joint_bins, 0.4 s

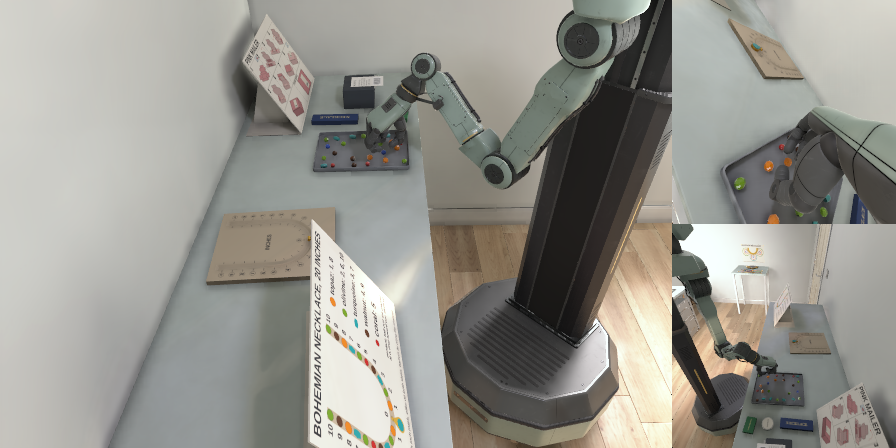R joints 88 15 116 34 -107 -57, 207 -474 49, -4 -14 -99, 96 -28 0, 11, tips 22 35 129, 23 78 130, 8 52 90, -14 49 80. Torso joints 572. Base. Camera 1071 451 859, -44 -62 -65, -77 63 -8

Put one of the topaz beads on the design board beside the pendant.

128 124 121 126 135 123 26 128 128 128 128 128 128 128 128 128 128 128 128 128 128 128 128
